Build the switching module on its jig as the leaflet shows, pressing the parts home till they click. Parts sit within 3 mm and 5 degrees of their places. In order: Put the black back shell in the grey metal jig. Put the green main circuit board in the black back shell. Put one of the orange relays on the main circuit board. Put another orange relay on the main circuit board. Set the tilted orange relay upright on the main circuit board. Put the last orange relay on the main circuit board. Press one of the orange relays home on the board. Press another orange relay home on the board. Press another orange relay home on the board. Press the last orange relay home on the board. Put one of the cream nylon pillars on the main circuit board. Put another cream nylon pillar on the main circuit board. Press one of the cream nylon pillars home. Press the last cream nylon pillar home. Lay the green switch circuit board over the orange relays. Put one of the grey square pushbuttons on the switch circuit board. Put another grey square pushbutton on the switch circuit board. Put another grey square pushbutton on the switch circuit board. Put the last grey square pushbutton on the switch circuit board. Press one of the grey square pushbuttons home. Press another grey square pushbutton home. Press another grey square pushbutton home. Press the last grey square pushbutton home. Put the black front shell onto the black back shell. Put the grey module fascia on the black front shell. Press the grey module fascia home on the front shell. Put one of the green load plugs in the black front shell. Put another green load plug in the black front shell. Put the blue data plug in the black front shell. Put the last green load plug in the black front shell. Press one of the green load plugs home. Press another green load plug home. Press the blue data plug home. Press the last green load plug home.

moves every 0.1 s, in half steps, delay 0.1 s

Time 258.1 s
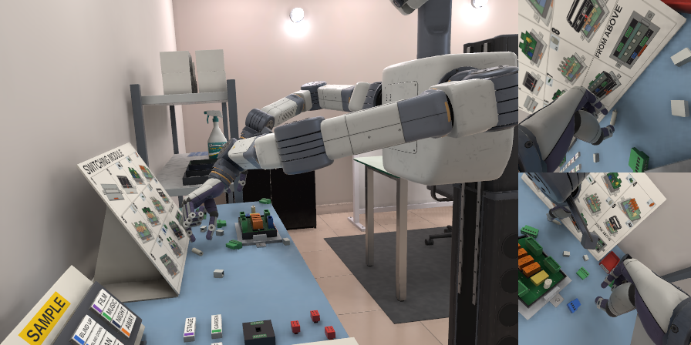C510 R474568537500600500407500463009t515530624i515564625m506544574r490540566l479539560e548500609 L457582473507589455599500515013t515472624i515433626m506456574r490460565l479461559e518525426

R500500500
L500500500500502500500t501500500i500499500
L499492501507514498500
L497486500513530498500
L494486497518542498500
L497490497520548496500
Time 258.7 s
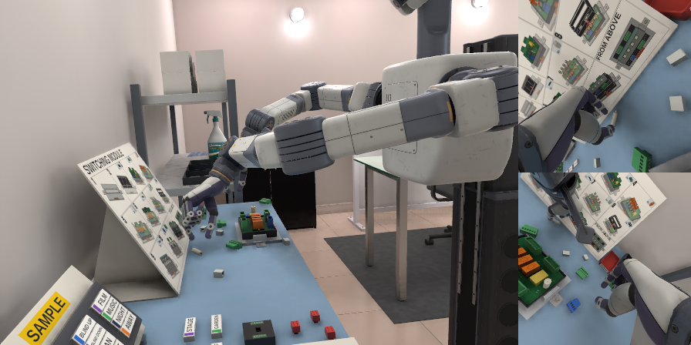C510 R474568538500600500407500463009t515530624i515564625m506544574r490540566l479539560e548500609 L457580473501591460600499501013t515472624i515432626m506456574r490460565l479461559e518524416

L496496499521550495500
L496502499521548495500e512502427
L494508497520544496500
L496512499517536496500
L497510500510520498500
